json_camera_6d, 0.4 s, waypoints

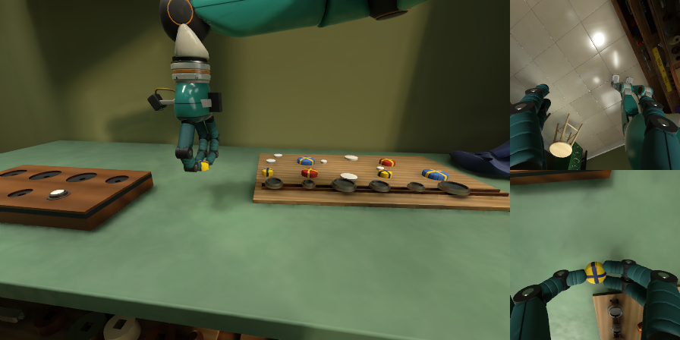R -101 -5 393, 0 93 36, 15 -36 92, 20, tips 0 -19 129, 12 18 131, -12 18 131. L -436 -21 -259, 0 94 35, 68 -25 68, 126, tips 0 75 145, 12 -74 147, -12 -74 147. Base. Head -40 21. Camera 199, 0 -93 -36
{"right": {"position": [-0.101, -0.005, 0.393], "rotation": [-0.989, -0.049, 0.139, 0.147, -0.357, 0.922], "gripper": 0.020, "thumb": [0.000, -0.019, 0.129], "index": [0.012, 0.018, 0.131], "middle": [-0.012, 0.018, 0.131]}, "left": {"position": [-0.436, -0.021, -0.259], "rotation": [-0.729, -0.242, 0.641, 0.685, -0.253, 0.683], "gripper": 0.126, "thumb": [0.000, 0.075, 0.145], "index": [0.012, -0.074, 0.147], "middle": [-0.012, -0.074, 0.147]}, "base": [0.000, 0.000, 0.000], "head": [-0.698, 0.368]}

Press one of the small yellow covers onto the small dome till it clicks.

{"right": {"position": [-0.242, 0.007, 0.346], "rotation": [-0.989, -0.052, 0.137, 0.147, -0.359, 0.922], "gripper": 0.006, "thumb": [0.000, -0.008, 0.122], "index": [0.012, 0.007, 0.125], "middle": [-0.012, 0.007, 0.126]}, "left": {"position": [-0.436, -0.021, -0.259], "rotation": [-0.728, -0.242, 0.641, 0.685, -0.253, 0.683], "gripper": 0.126, "thumb": [0.000, 0.075, 0.145], "index": [0.012, -0.074, 0.147], "middle": [-0.012, -0.074, 0.147]}, "base": [0.000, 0.000, 0.000], "head": [-0.697, 0.368]}
